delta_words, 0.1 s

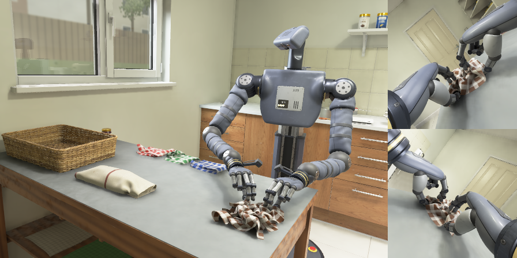R 200 426 917, 6 74 -67, 7 -67 -74, 34, tips 15 23 124, 23 71 125, 6 72 125, -10 40 66, -21 39 59. L 268 431 877, -48 75 -46, 54 67 51, 34, tips 15 -22 125, 24 -72 126, 7 -71 126, -10 -40 66, -21 -39 60. Base. Camera 463, 1 21 98, 100 -4 0

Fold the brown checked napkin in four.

R near 1 open 1t500499499i500500500m500500500r500501500l500500500 L left 3 down 1 near 3 open 1t500501500i500500500m500500500r500501500l501500499 B500500500
